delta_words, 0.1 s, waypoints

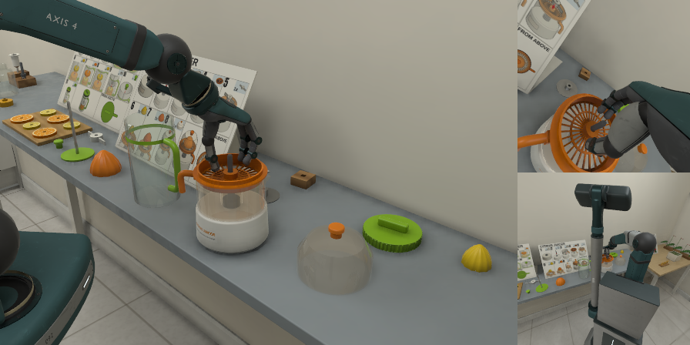R -56 384 837, 0 100 0, 83 0 55, 46, tips 15 16 124, 24 77 125, 7 78 125. Base. Camera 1398, 0 44 90, 100 1 0

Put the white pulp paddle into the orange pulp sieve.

R up 20 tipaway 0 open 9t500496500i499504500m500504500 B500500499
